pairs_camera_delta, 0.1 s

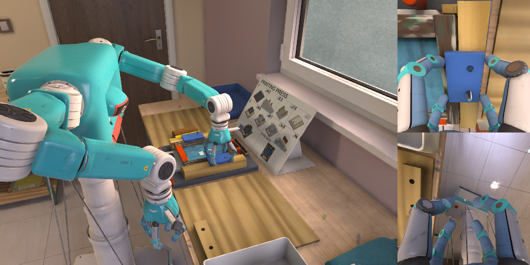R -87 257 750, 3 88 48, -97 -9 22, 40, tips 0 -27 123, 27 0 123, 0 27 123, -27 0 123. L 79 91 1141, 3 88 48, 89 19 -41, 82, tips 0 49 123, 45 0 123, 0 -46 123, -47 0 123. Base. Camera 703, -3 -88 -48

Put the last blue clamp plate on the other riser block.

R: position x=+0 y=+0 z=+0 grip=+1 thumb thumb_x=+0 thumb_y=+0 thumb_z=-1 index index_x=+0 index_y=+0 index_z=+0 middle middle_x=+0 middle_y=+0 middle_z=+0 ring ring_x=+0 ring_y=+0 ring_z=+0 | L: position x=-1 y=-11 z=-6 grip=+9 thumb thumb_x=+0 thumb_y=+3 thumb_z=+0 index index_x=+7 index_y=+0 index_z=+0 middle middle_x=+0 middle_y=-5 middle_z=+0 ring ring_x=-5 ring_y=+0 ring_z=+0 | base forward=+0 left=+0 turn_left=+0.0
